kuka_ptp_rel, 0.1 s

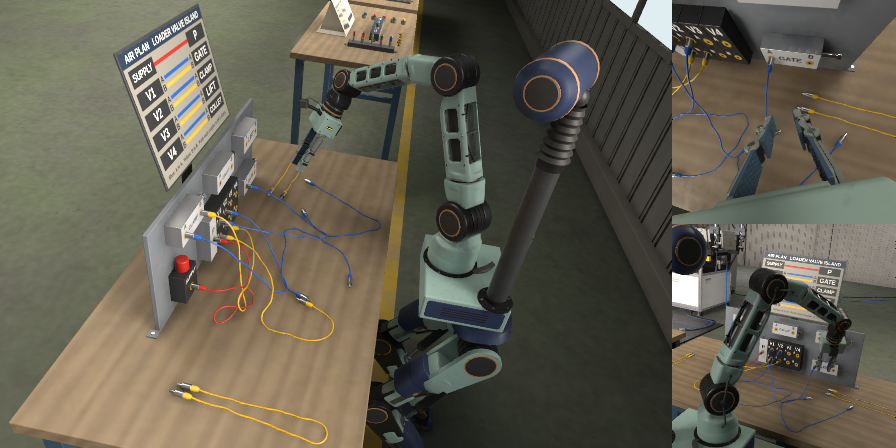R joints 46 17 11 101 26 51 -76, 512 -227 163, 41 18 -89, 42 -91 1, 33. Torso joints 298. Base. Camera 274 1144 955, 6 -81 -59, -98 -15 11

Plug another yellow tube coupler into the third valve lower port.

PTP_REL {A1 1.12, A2 4.67, A3 0.86, A4 -5.40, A5 -0.77, A6 3.92, A7 -5.65}
